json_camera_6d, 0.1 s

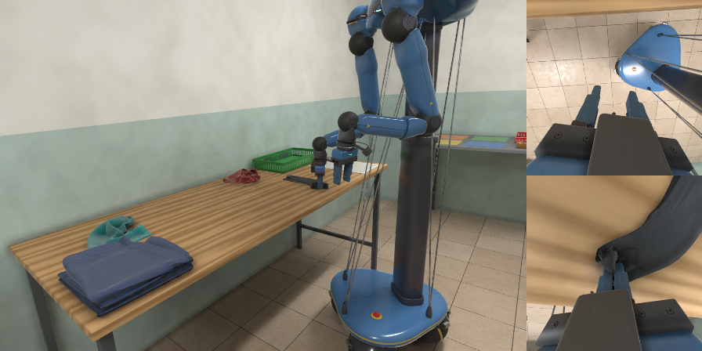R 295 51 1645, 7 92 39, 18 -40 90, 7. L 302 16 1221, -2 93 36, 81 -20 55, 45. Base. Camera 505, -5 -97 -26
{"right": {"position": [0.295, 0.051, 1.645], "rotation": [-0.980, -0.006, 0.198, 0.184, -0.400, 0.898], "gripper": 0.007}, "left": {"position": [0.302, 0.016, 1.221], "rotation": [-0.589, -0.298, 0.751, 0.808, -0.199, 0.554], "gripper": 0.045}, "base": [0.000, 0.000, 0.000]}

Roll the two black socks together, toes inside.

{"right": {"position": [0.295, 0.051, 1.646], "rotation": [-0.980, -0.002, 0.199, 0.184, -0.392, 0.901], "gripper": 0.006}, "left": {"position": [0.302, 0.016, 1.221], "rotation": [-0.589, -0.298, 0.752, 0.808, -0.199, 0.554], "gripper": 0.045}, "base": [0.000, 0.000, 0.000]}
